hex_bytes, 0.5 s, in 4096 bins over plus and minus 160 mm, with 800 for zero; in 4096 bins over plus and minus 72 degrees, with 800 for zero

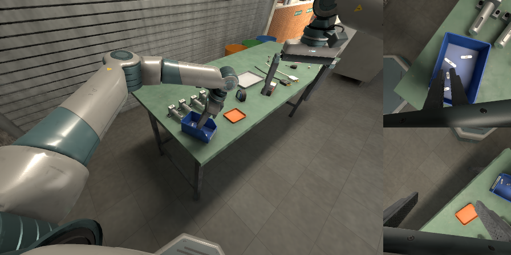R 337 291 452, 0 100 0, -97 0 25, 128. L 37 495 497, -34 94 4, 13 0 99, 13. Camera 567, 0 72 70, 100 0 0

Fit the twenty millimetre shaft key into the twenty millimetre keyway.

7FE8028018008008000007C88028AF800800800E5F
